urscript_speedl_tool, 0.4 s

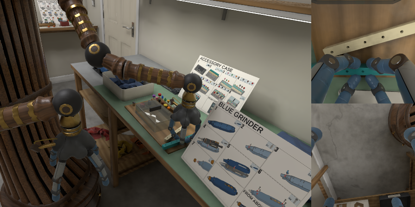R -232 607 540, 0 100 0, 34 0 94, 195, tips 0 -110 179, 109 0 179, 0 109 179, -109 0 179. L 170 631 789, 0 100 0, 22 0 98, 25, tips 0 22 178, 22 2 178, -2 -22 178, -22 -2 178. Base. Camera 663, 4 50 87, 100 -7 0

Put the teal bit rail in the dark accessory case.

speedl(in_tool([0.000, 0.000, 0.000, 0.00, 0.00, 0.00]), a=5) # right
rq_move(0) # right
set_thumb([0.000, 0.000, 0.000]) # right
set_index([0.000, 0.000, 0.000]) # right
set_middle([0.000, 0.000, 0.000]) # right
set_ring([0.000, 0.000, 0.000]) # right
speedl(in_tool([0.000, 0.007, -0.034, 0.00, 0.00, 0.00]), a=5) # left
rq_move(242) # left
set_thumb([0.000, 0.000, 0.000]) # left
set_index([0.000, 0.000, 0.000]) # left
set_middle([0.003, -0.001, 0.000]) # left
set_ring([0.000, 0.003, -0.001]) # left
set_base([0.000, 0.000, 0.000])
